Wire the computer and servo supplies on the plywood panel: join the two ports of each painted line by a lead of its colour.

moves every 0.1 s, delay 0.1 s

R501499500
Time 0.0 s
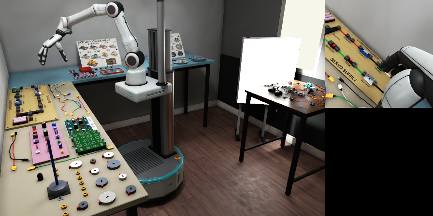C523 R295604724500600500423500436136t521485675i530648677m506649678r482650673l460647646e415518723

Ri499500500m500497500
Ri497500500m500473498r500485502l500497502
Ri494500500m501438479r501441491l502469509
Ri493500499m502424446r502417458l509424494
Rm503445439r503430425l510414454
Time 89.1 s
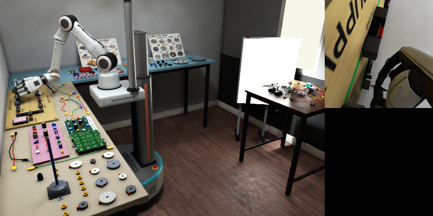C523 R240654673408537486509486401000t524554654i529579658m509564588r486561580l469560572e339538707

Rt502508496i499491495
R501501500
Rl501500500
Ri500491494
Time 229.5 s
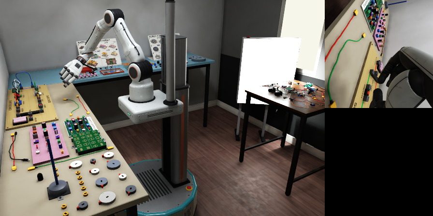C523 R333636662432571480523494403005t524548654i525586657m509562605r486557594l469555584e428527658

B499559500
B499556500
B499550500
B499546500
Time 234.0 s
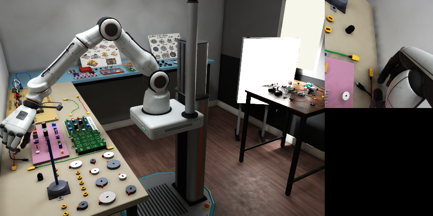C523 R340654494466594500492497400005t524548654i525586657m509562605r486557594l469555584e436533564

hold
hold
R500499501
hold
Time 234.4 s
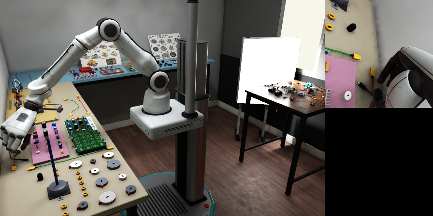C523 R340654494465594500492497400005t524548654i525586657m509562605r486557594l469555584e436533564

R500499502
R500499503
hold
hold
hold
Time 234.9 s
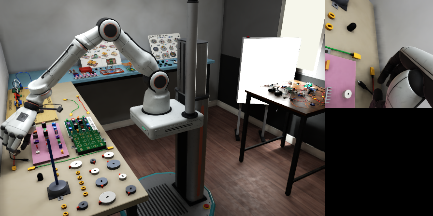C523 R339654494465594500492497400005t524548654i525586657m509562605r486557594l469555584e436533564

R498507500500504500500
R496515499500507500500
R496520498499508500500
R496519499499508500500
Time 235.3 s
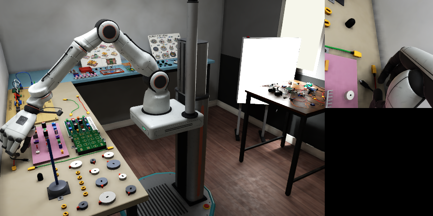C523 R338660494465594502483496401005t524548654i525586657m509562605r486557594l469555584e434536562

R497516500500505500500
R499511500
R500505500
hold
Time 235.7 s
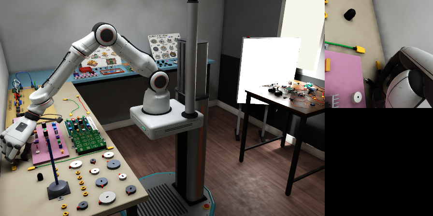C523 R337666494466594504479496402005t524548654i525586657m509562605r486557594l469555584e432538561

hold
hold
Rt500504501i501495500
hold
Ri501494500
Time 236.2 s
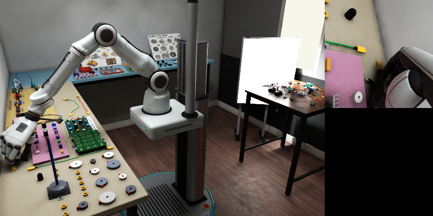C523 R337666494466594504479496402000t524551655i526582657m509562605r486557594l469555584e432538561

Rt500504500i500495500
Ri500495500
Rt500504500i501495500
Rt500504500i501496500
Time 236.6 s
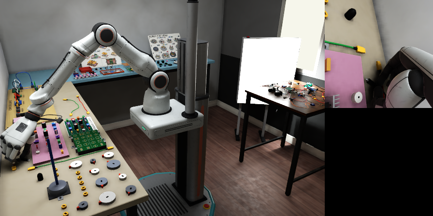C523 R337665494466594504479496402000t524555655i527576657m509562605r486557594l469555584e432538561

Rt500504499i501495499
R501497501t500500499i500494498
R501494502t500504497i500495497m500500499r500500499
R501488502t501511494i502490493m500500496r500500496l501501497
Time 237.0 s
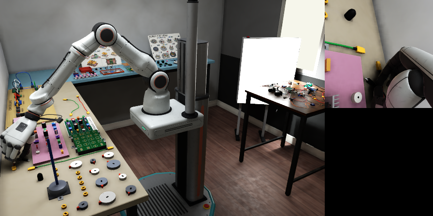C523 R337664494466594504479496402000t524555655i526574657m509562605r486557594l469555584e432538561

R502483502t502517491i503485490m500499495l501501496
R503484501t501513494i502489493m500500495r500500496
Rt500509496i501492495m500500495r500500496l501501496
Rm500500496r500500496
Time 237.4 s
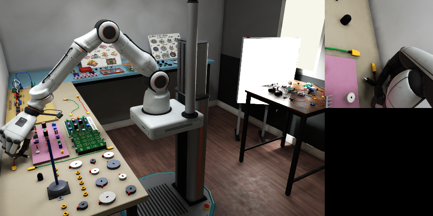C523 R338659494465594504479496402000t525556655i526574657m509562599r486557589l470557580e435535562

Rm500500496r500501496l501501497
Rm500500496r500501496l500501497
R500497501m500500496r500501496l500501497
R500488501499500500500m500500496r499501496l500501497
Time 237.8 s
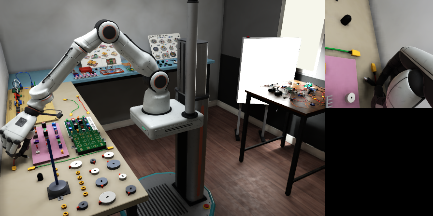C523 R337659494466594504479496402000t525556655i526575657m510562594r486558584l470558575e435535562

R501477502498501500500m500501496r499501497l500501497
R501466503496502498500r499501497
R499459504494503495500m500502498r500502498
R496452506492505492500t501510495i502490494
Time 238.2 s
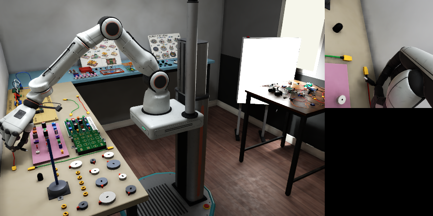C523 R337646494468595499476491403000t525556655i526575657m510563590r486559580l469559573e439530566

R496449509492506490500t501512494i502488493r500502499
R495448512492506490500t502514493i503487492
R494448514492506489500t502515492i503485491
R494451514492506488500t502517491i503484490
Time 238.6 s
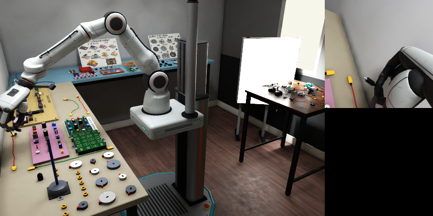C523 R336624498482598490466484407000t526557655i529574657m510564589r486561579l469559572e443526572

R493450515493507488500t501518490i501483489
R493449516493507488500
R494450516494506488500
R494450517494506488500
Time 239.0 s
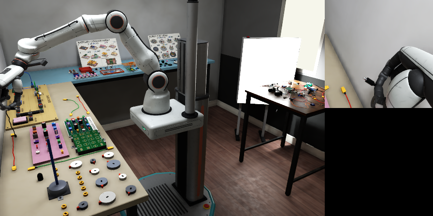C523 R334600505500598480452482414000t525557655i527574657m510564589r486561579l469559572e443525576

R496451519494507488500
R500452521494507487500
R505455523495506487500
R511459527495506486500
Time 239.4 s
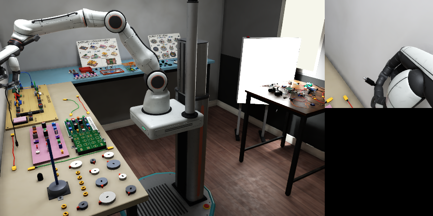C523 R335579514516594471441486421000t525557655i527574657m510564589r486561579l469559572e442525580

R517464530495505487500
R524471531496504489500
R531477532498503491500
R536483533499501493500
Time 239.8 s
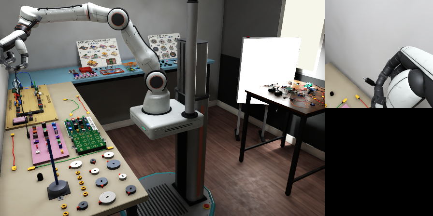C523 R346568528528590465434491426000t525557655i527574657m510564589r486561579l469559572e448521585

R538487534500500495500
R539492534501499496500
R540495533501499497500
R541498533501499497500
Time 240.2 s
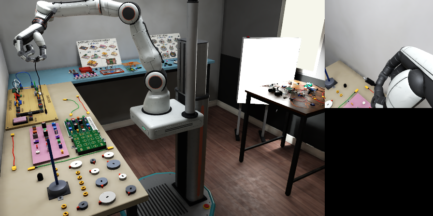C523 R361565541531588465433494426000t525557655i527574657m510564589r486561579l469559572e463515589

R542499532501499497500
R541500530501498497500
R541501530501498497500
R538502528501499497500
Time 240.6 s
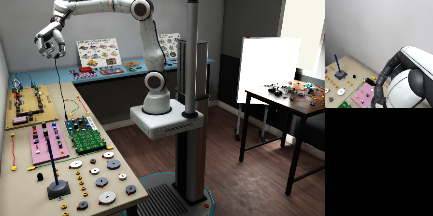C523 R378565555534588466433497426000t525557655i527574657m510564589r486561579l469559572e478512590

R534502524501499497500
R529502520
R523502516501499498500
R513501510
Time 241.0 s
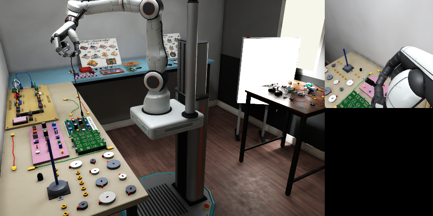C523 R391565564536587466433499426000t525557655i527574657m510564589r486561579l469559572e487512589

hold
R500501500t502516491i503484490
R500501499500499499500t501512494i502488493m500500499r499501499l500501499
Rt500508496i501492495
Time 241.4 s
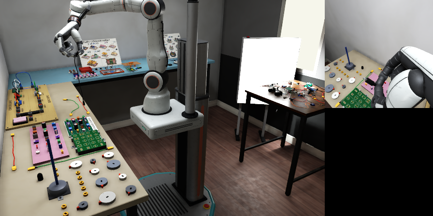C523 R392566565537587467433500425000t525557655i526574657m510564588r486561579l469560572e487512589

Rt501508496
B500499500
Ri502491495 B500495500
Rm500500501 B500488500
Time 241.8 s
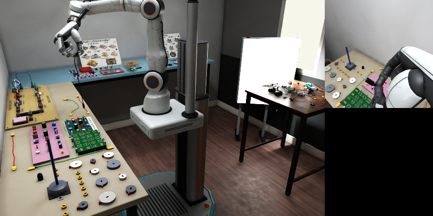C523 R392566566537587467433500425000t525557655i526575657m510564588r485561579l468560572e486512590

Rl501499501 B501481500
B501474500
B501468500
B501461500
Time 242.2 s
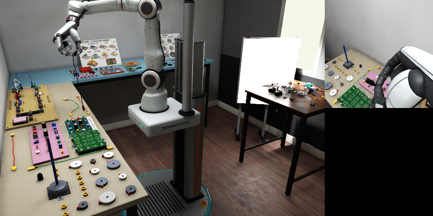C523 R385566577537587467433500425000t525557655i527575657m510564589r485561579l469559572e481512599

R500499502 B502456500
B502451501
B502446501
B502442500
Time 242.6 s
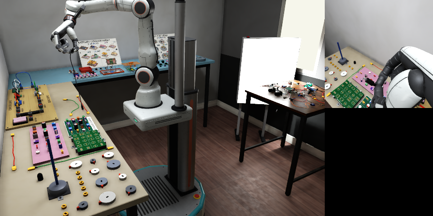C523 R376565593537587467434500425000t525557655i527575657m510564589r485561579l469559572e470512617

B503437500
B503434500
B502431500
B502430500
